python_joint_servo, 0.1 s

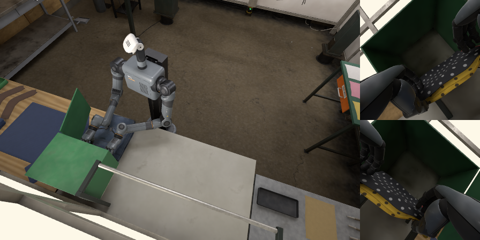R joints 7 12 -22 97 -22 -24 37, 662 -125 998, 64 13 -75, 74 14 66, 30, tips 17 24 123, 26 70 124, 6 70 124, -15 70 121. L joints 16 13 -44 90 -54 -59 80, 627 48 995, 64 11 -76, -75 -14 -65, 30, tips 17 -23 123, 26 -70 125, 6 -69 124, -15 -70 121. Torso joints 759. Base. Camera 804 674 2290, -47 -21 -86, -48 87 5
right.servo_j([0.118, 0.214, -0.385, 1.687, -0.382, -0.424, 0.640])
right.gripper.move(0.030)
right.move_thumb(0.017, 0.024, 0.123)
right.move_index(0.026, 0.070, 0.124)
right.move_middle(0.006, 0.070, 0.124)
right.move_ring(-0.015, 0.070, 0.121)
left.servo_j([0.276, 0.224, -0.774, 1.579, -0.940, -1.038, 1.397])
left.gripper.move(0.030)
left.move_thumb(0.017, -0.023, 0.123)
left.move_index(0.026, -0.070, 0.125)
left.move_middle(0.006, -0.069, 0.124)
left.move_ring(-0.015, -0.070, 0.121)
torso.move(0.759)
base.move(0.000, 0.000, 0.000)

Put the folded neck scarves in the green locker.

right.servo_j([0.082, 0.225, -0.390, 1.731, -0.382, -0.432, 0.638])
right.gripper.move(0.028)
right.move_thumb(0.017, 0.025, 0.124)
right.move_index(0.025, 0.070, 0.124)
left.servo_j([0.250, 0.225, -0.786, 1.614, -0.953, -1.054, 1.388])
left.gripper.move(0.029)
left.move_index(0.026, -0.069, 0.125)
left.move_ring(-0.014, -0.070, 0.121)
